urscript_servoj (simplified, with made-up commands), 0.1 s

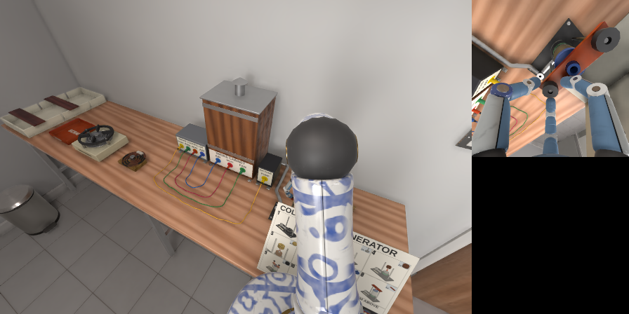R joints -21 29 -35 108 22 49 168, 498 -52 981, 1 0 -100, -97 23 -1, 38, tips 0 -27 146, 24 14 146, -23 14 146. Torso joints 579. Base. Camera 23 156 1608, 73 4 -69, 6 -100 0
servoj([-0.3609, 0.5146, -0.6061, 1.8808, 0.3829, 0.8523, 2.9380])
rq_move(187)
set_thumb([0.000, -0.027, 0.146])
set_index([0.024, 0.014, 0.146])
set_middle([-0.023, 0.014, 0.146])
set_torso([0.579])
set_base([0.000, 0.000, 0.0000])

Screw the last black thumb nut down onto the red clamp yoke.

servoj([-0.3325, 0.5064, -0.5702, 1.8806, 0.3605, 0.8467, 2.8074])
rq_move(189)
set_thumb([0.000, -0.026, 0.146])
set_index([0.023, 0.013, 0.146])
set_base([0.000, 0.000, -0.0001])
